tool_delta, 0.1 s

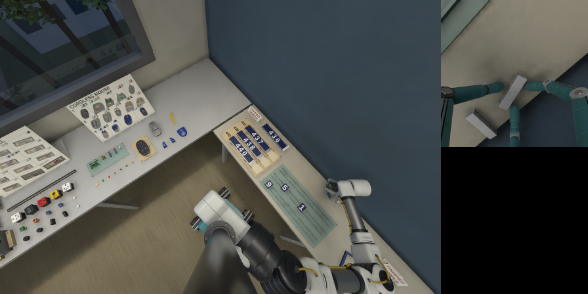R 684 1138 152, 13 99 9, 59 -15 79, 38, tips 0 -25 199, 22 13 199, -22 13 199. Base. Camera 1146, -1 93 36, 100 1 0

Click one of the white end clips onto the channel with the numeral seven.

R500500502500500500499t500500500i499500500m501499500 B500500500
